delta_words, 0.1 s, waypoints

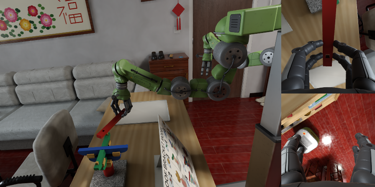R 478 456 1338, -4 100 1, 50 2 87, 126, tips 18 -74 147, 18 74 147, -18 74 147, -18 -74 147. L -162 467 829, -17 99 -2, -90 -15 40, 21, tips 18 18 146, 18 -19 146, -18 -19 146, -18 18 146. Base. Camera 705, -5 40 91, 99 12 0

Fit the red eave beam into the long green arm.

R right 1t500500500i500500500r500500500 L left 41 up 24 near 76 ccw 13 tipright 4 close 15t500490496i500517494m500516494r500484493 B500500500
